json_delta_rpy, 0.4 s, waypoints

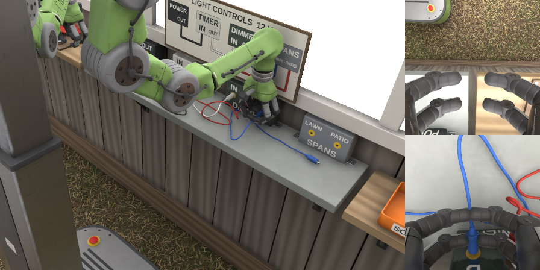R 502 -267 39, 7 0 -100, 2 100 1, 0, tips 18 -7 130, 18 3 129, -18 12 130, -18 -12 130. L 352 409 89, 0 0 -100, 0 100 0, 25, tips 18 21 131, 18 -21 131, -18 -21 131, -18 21 131. Base. Camera -416 -766 760, 63 48 -61, 64 -76 7

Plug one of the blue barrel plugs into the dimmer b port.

{"right": {"position": {"x": 12.7, "y": -0.7, "z": 2.8}, "rotation": {"roll": -0.1, "pitch": -0.3, "yaw": 0.1}, "thumb": {"thumb_x": 0.4, "thumb_y": 15.3, "thumb_z": -11.5}, "index": {"index_x": 0.0, "index_y": -22.8, "index_z": -18.6}, "middle": {"middle_x": 0.0, "middle_y": -24.5, "middle_z": -17.0}, "ring": {"ring_x": 0.0, "ring_y": 24.3, "ring_z": -16.7}}, "left": {"position": {"x": 0.2, "y": 0.1, "z": -0.2}, "rotation": {"roll": -0.1, "pitch": 0.1, "yaw": 0.0}, "thumb": {"thumb_x": 0.0, "thumb_y": 0.1, "thumb_z": 0.3}, "index": {"index_x": 0.0, "index_y": -0.3, "index_z": 0.1}, "middle": {"middle_x": 0.0, "middle_y": -0.3, "middle_z": 0.1}, "ring": {"ring_x": 0.0, "ring_y": 0.3, "ring_z": 0.1}}, "base": {"forward": -0.2, "left": 0.0, "turn_left": 0.0}}
